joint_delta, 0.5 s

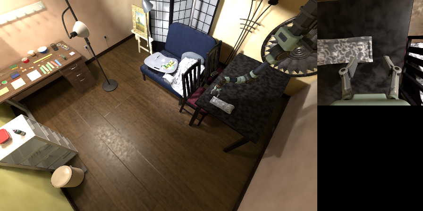R joints 91 8 89 10 -92 -45, 36 -408 867, 18 -7 -98, -70 -71 -7, 70. Torso joints 481. Base. Camera 978 -1158 2246, -51 2 -86, 6 100 -1

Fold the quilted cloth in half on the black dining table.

R486476577470477517500 B500500500
